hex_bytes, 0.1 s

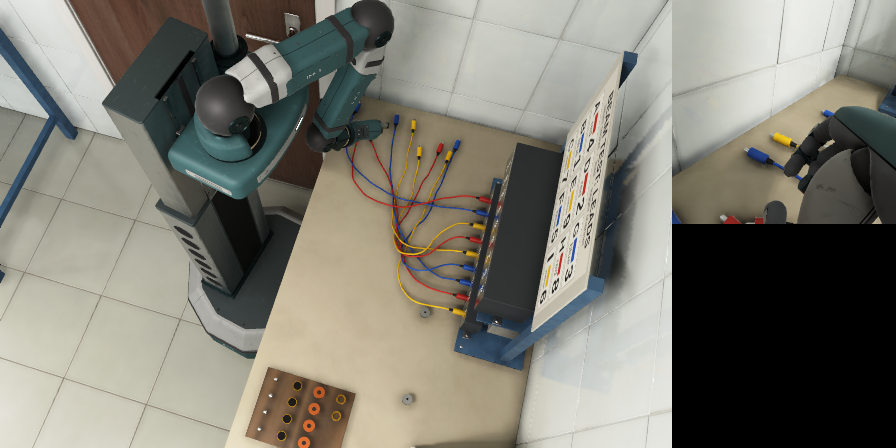R 81 1540 923, 6 83 55, 100 -7 -2, 16, tips 17 25 106, 17 69 108, 6 43 74. Base. Camera 2420, 0 93 38, 100 1 0

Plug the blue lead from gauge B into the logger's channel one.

84F76888883A899821D55800800800800800800800800800800800800
